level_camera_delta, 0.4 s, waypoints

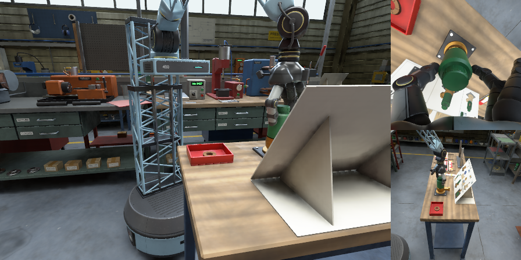R 288 147 628, 0 100 0, 77 0 64, 72, tips 0 -50 175, 30 125 157, 0 46 176, -30 121 160. Camera 287, 0 29 96, 100 0 0

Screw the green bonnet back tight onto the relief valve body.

R500500499500521500479t500514498i500495504m500479495r500500500
